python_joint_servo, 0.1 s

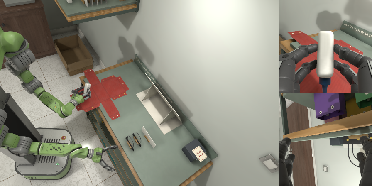R joints 1 -18 32 75 2 -25 -75, 644 -218 844, 93 -5 -37, 8 99 8, 126, tips 18 -74 147, 18 74 147, -18 74 147, -18 -74 147. L joints -34 -37 43 84 -37 -122 -120, 401 274 911, 43 88 -19, 89 -37 28, 25, tips 18 20 146, 18 -21 146, -18 -20 146, -18 21 146. Torso joints 706. Base. Camera 621 -559 2108, 13 57 -81, 99 -2 15
right.servo_j([0.025, -0.307, 0.558, 1.311, 0.039, -0.432, -1.303])
right.gripper.move(0.126)
right.move_thumb(0.018, -0.074, 0.147)
right.move_index(0.018, 0.074, 0.147)
right.move_middle(-0.018, 0.074, 0.147)
right.move_ring(-0.018, -0.074, 0.147)
left.servo_j([-0.598, -0.641, 0.742, 1.472, -0.650, -2.127, -2.093])
left.gripper.move(0.025)
left.move_thumb(0.018, 0.020, 0.146)
left.move_index(0.018, -0.021, 0.146)
left.move_middle(-0.018, -0.020, 0.146)
left.move_ring(-0.018, 0.021, 0.146)
torso.move(0.706)
base.move(0.000, 0.000, 0.000)

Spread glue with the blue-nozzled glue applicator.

right.servo_j([0.025, -0.308, 0.558, 1.312, 0.040, -0.431, -1.304])
left.servo_j([-0.551, -0.530, 0.739, 1.425, -0.700, -1.936, -2.026])
left.gripper.move(0.010)
left.move_thumb(0.018, 0.007, 0.141)
left.move_index(0.018, -0.002, 0.139)
left.move_middle(-0.018, -0.003, 0.140)
left.move_ring(-0.018, 0.002, 0.139)
